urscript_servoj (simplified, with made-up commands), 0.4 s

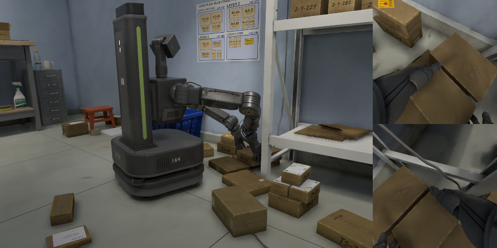R joints 83 46 -121 95 -126 36 -17, 556 -193 125, 33 70 -63, 26 -71 -65, 19, tips 55 76 72, 27 105 94, 5 111 101, -17 105 96, -38 89 83. L joints 72 -2 -107 63 -123 51 -16, 562 -139 124, 21 -74 -64, -37 -66 65, 24, tips 58 -74 73, 26 -108 93, 5 -114 99, -17 -107 94, -38 -92 81. Torso joints 53. Base. Camera -616 -1360 673, 50 84 -22, 85 -52 -3
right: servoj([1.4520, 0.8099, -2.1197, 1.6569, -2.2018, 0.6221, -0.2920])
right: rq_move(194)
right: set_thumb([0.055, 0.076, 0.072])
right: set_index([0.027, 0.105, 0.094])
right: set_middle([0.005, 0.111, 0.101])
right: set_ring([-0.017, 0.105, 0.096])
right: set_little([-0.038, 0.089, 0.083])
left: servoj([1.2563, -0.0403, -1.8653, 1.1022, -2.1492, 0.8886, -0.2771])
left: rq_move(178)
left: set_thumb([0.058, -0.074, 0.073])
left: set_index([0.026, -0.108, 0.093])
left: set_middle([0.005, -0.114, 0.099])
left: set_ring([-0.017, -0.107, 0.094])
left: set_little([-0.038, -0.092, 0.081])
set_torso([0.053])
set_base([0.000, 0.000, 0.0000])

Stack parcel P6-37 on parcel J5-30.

right: servoj([1.5429, 0.8518, -2.1128, 1.7416, -2.1217, 0.6731, -0.3356])
right: rq_move(189)
right: set_thumb([0.058, 0.074, 0.073])
right: set_index([0.026, 0.103, 0.095])
right: set_middle([0.005, 0.112, 0.100])
right: set_ring([-0.016, 0.105, 0.096])
right: set_little([-0.037, 0.088, 0.084])
left: servoj([1.2857, 0.0033, -1.7655, 1.2033, -2.1624, 0.9815, -0.2889])
left: rq_move(197)
left: set_thumb([0.057, -0.074, 0.073])
left: set_index([0.026, -0.100, 0.097])
left: set_middle([0.005, -0.109, 0.102])
left: set_ring([-0.016, -0.102, 0.097])
left: set_little([-0.037, -0.084, 0.085])
set_base([0.000, 0.000, 0.0005])
